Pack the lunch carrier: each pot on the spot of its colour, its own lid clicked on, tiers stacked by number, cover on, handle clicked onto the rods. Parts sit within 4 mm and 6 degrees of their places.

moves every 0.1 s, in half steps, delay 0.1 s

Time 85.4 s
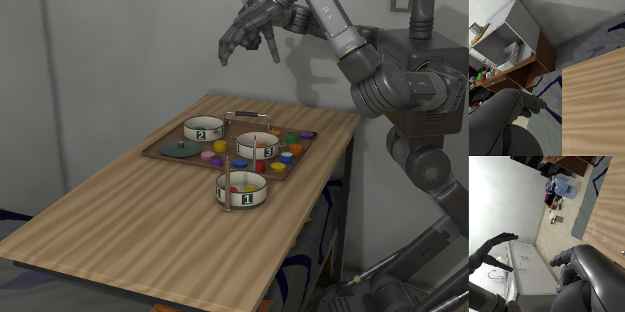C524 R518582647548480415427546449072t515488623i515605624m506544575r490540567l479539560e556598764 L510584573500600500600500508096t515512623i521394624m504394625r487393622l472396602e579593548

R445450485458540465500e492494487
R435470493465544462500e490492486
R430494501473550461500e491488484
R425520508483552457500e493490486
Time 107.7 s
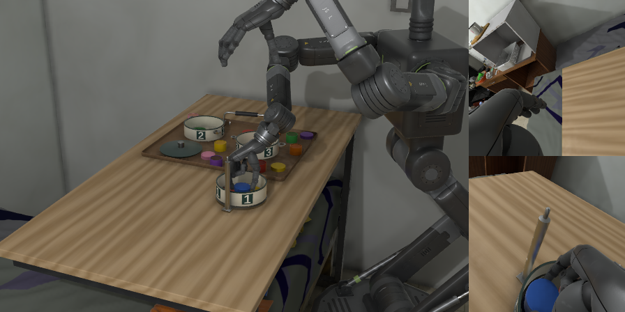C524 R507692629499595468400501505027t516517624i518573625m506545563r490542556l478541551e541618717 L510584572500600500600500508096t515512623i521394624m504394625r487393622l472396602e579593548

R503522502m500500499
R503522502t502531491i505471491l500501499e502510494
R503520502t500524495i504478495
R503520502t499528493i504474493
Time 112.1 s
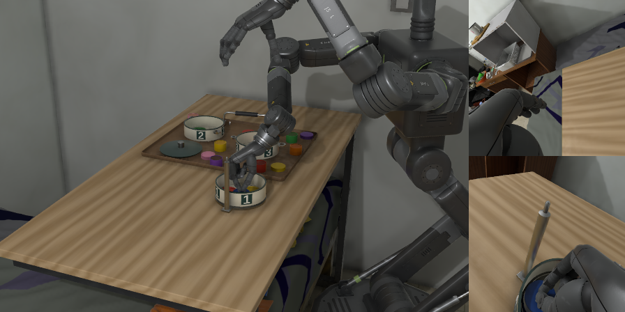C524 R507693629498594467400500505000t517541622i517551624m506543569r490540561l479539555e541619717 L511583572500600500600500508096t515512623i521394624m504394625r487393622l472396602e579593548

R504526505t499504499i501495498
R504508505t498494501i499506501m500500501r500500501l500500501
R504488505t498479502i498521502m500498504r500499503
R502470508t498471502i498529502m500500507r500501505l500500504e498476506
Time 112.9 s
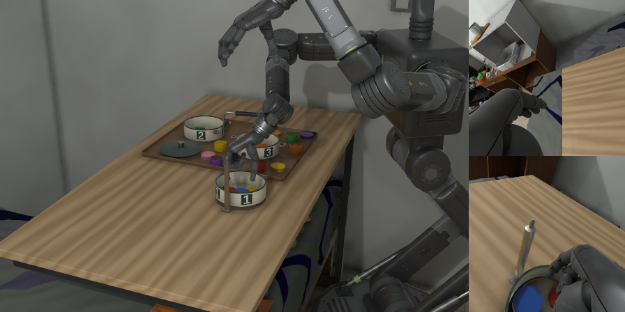C524 R506685634499595469400500501036t515512624i515582625m506543574r490540565l478539558e541613721 L510583572500600500600500508096t515512623i521394624m504394625r487393622l472396602e579593548

R467476600516460501500e515454585
R465488606518458502500
R464494608517460504500
R467504608517462504500
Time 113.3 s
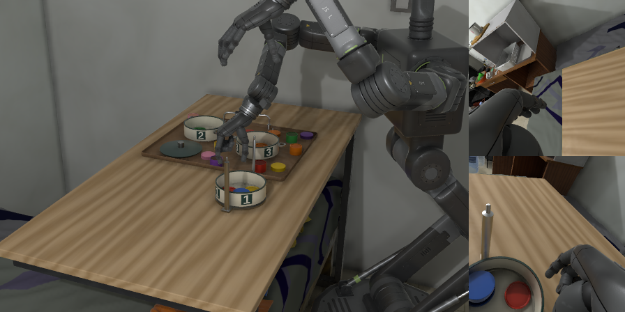C524 R499681654505598480403500475036t515512624i515582626m506543574r490540566l478539559e544604738 L510583573500600500600500508096t515512623i521394624m504394625r487393622l472396602e579593548

R468508606516462506500e523480559
R468514606514460507500e524490557
R467516603513460509500e522510553
R470520595515460510500e521520548
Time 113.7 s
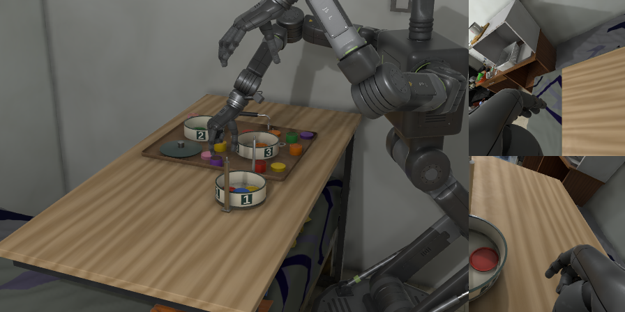C524 R493683673505599491411500454036t515512624i515582626m506543574r490540566l478539559e549601751 L510584572500600500600500508096t515512623i521394624m504394625r487393622l472396602e579594548

R475522584513464509500
R484524564508476506500
R489518541
R497512519502498501500
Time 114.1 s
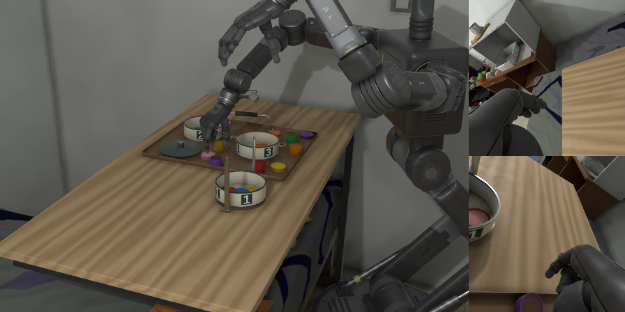C524 R487688691501600499425500434036t515512624i515582626m506543574r490540566l478539559e552605759 L510583573500600500600500508096t515512623i521394624m504394625r487393622l472396602e579593548

hold
hold
hold
hold
R502508501
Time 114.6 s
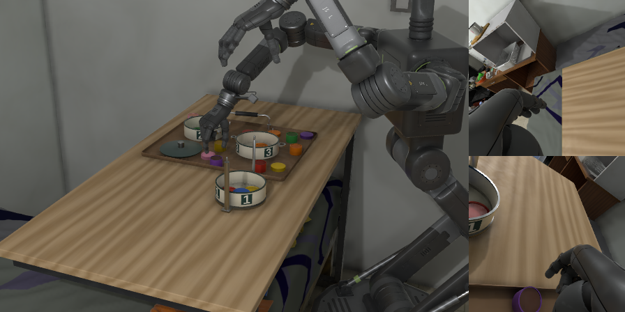C524 R486689693500600500425500434036t515512624i515582626m506543574r490540566l478539559e553606760 L510583573500600500600500508096t515512623i521394624m504394625r487393622l472396602e579593548

R504522501
R504536501
R502542501
R502540501e492518487
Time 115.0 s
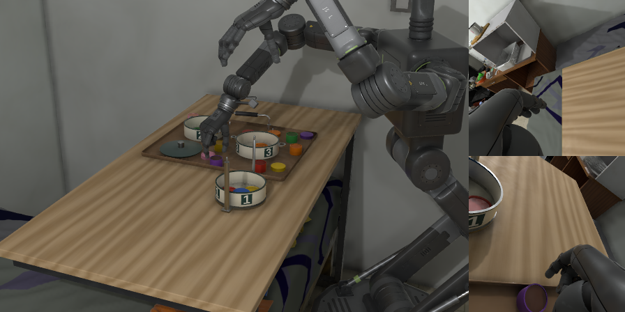C524 R487694693500600500425500434036t515512624i515582626m506543574r490540566l478539559e552608759 L510583573500600500600500508096t515512623i521394624m504394625r487393622l472396602e579593548

R502532501
R503516499
hold
hold
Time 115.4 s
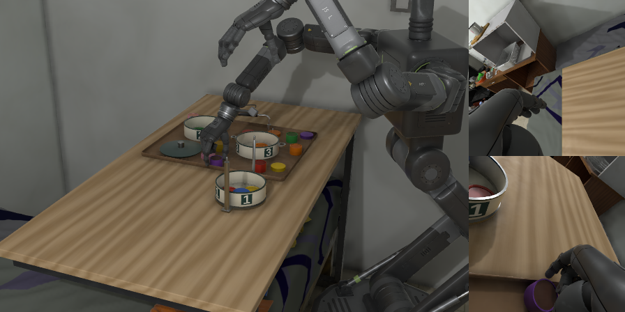C524 R487700693500600500425500434036t515512624i515582626m506543574r490540566l478539559e551611758 L510584573500600500600500508096t515512623i521394624m504394625r487393622l472396602e579593548

hold
R502498501t500507500i500495500
Rt500512500i500489500
Rt500512500i500488500
Rt500511500i500488500
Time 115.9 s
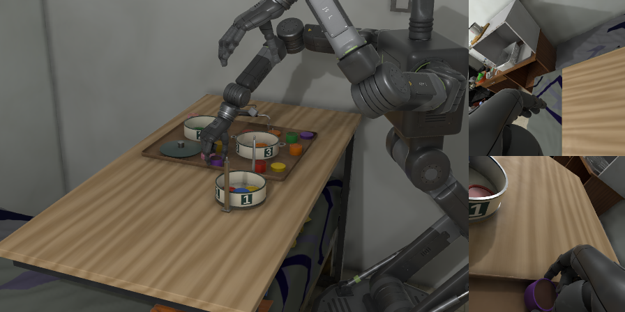C524 R487700693500600500425500434024t515519625i515575626m506543574r490540566l478539559e551611758 L510583573500600500600500508096t515512623i521394624m504394625r487393622l472396602e579593548

Rt500501499i500496499
Rt501507498i501491497m500500498r500501498l501500499
Rt502513497i502486496m500500497r500500497l501500497
Ri502485497m500500497
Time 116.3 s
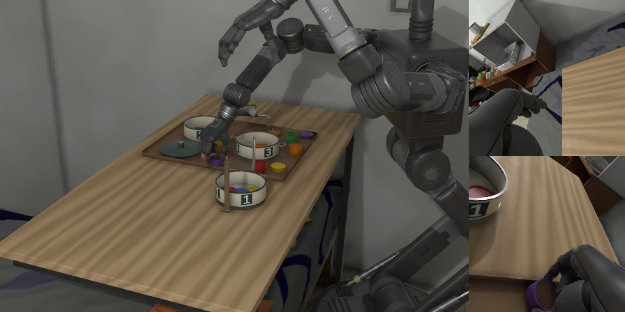C524 R486700693500600500425500434023t515520624i515574625m507543573r490541564l479539558e551611758 L510584572500600500600500508096t515512623i521394624m504394625r487393622l472396602e579593548

R503490507t501514498i501484497m500500497r500500497l501500497
R501474513m500500497r500500497
R496458535502502501500m500500497l500500498
R492446562502506501500t502514497m500500497r500500497l500500498
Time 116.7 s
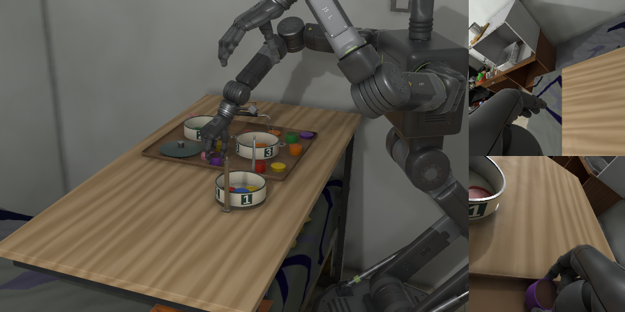C524 R486697694500600500425500434022t515521625i515572625m507543569r491540561l479539555e552611759 L510584572500600500600500508096t515512623i521394624m504394625r487393622l472396602e579593548

R492446588500510500500
R489450603498512499500t501514497m500500497r499501497l500501498e543486558
R489458610500512500500e542492552
R488468612500510500500e541500547
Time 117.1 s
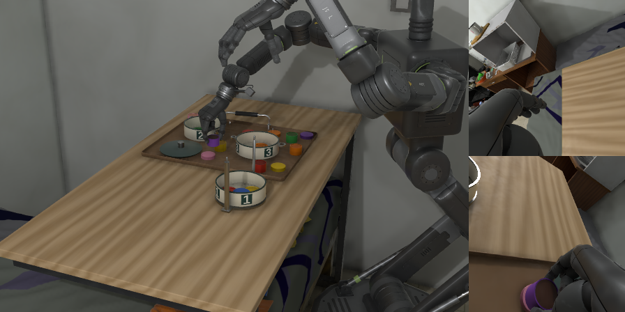C524 R484687712500600500420500440022t516521624i514572625m507543566r490540558l479540552e559607769 L510584573500600500600500508096t515512623i521394624m504394625r487393622l472396602e579594548

R487476614500510500500m500501498r500501499l500501499e540504541
R487490614500512500500
R486498611500512500500
R489506610501514498500t500514497m500501499r500502499l500501499
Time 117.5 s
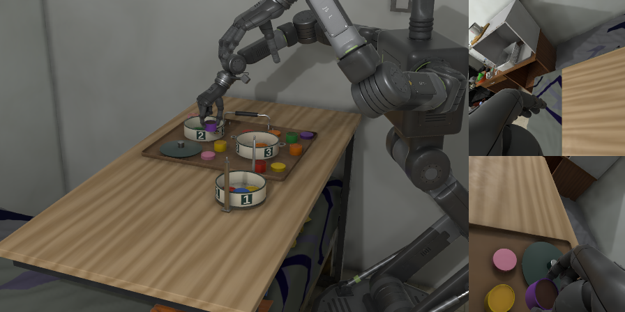C524 R481683735500600500416500446022t516521624i514572625m507544563r490541557l478541551e567608778 L510583573500600500600500508096t515512623i521394624m504394625r487393622l472396602e579593548

R491510593502512501500
R493512568502506501500
R496512538
hold
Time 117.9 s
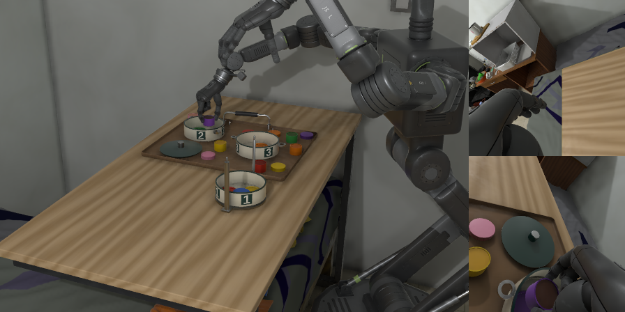C524 R479686752500600500413500451023t515521624i514572625m507545563r490543556l478542550e571612781 L510583573500600500600500508096t515512623i521394624m504394625r487393622l472396602e579593548

hold
hold
hold
hold
hold
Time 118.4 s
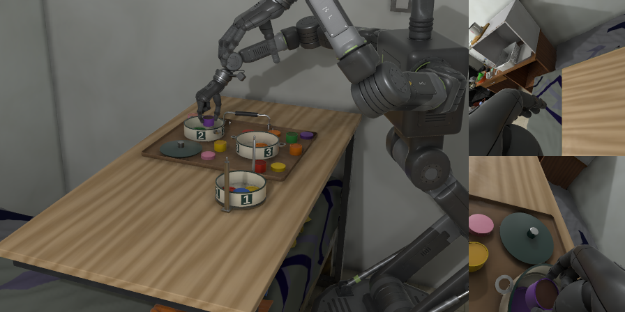C524 R478687753500600500413500451023t515521624i514572625m507545563r490543556l478542550e571613781 L510583573500600500600500508096t515512623i521394624m504394625r487393622l472396602e579593548

R501496498
Rt499514497
R502496497
hold
hold
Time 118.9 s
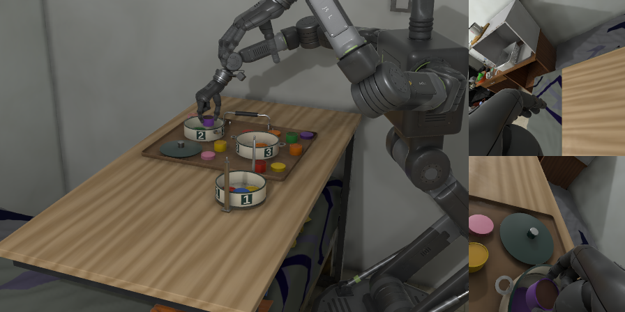C524 R478686753500600500413500451022t514521624i514572625m507545563r490543556l478542550e571613781 L510583573500600500600500508096t515512623i521394624m504394625r487393622l472396602e579593548

hold
R504506501497500498500
R507518500494500498500
R506532499494500498500e496516495
R503540499e489516491
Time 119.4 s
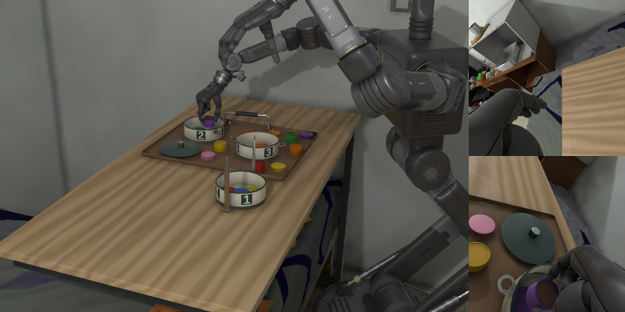C524 R479688753501600498413500451022t514521624i514572625m507545563r490543556l478542550e571615781 L510583573500600500600500508096t515512623i521394624m504394625r487393622l472396602e579593548

R503538499
R503532499
R503522499
R501516498
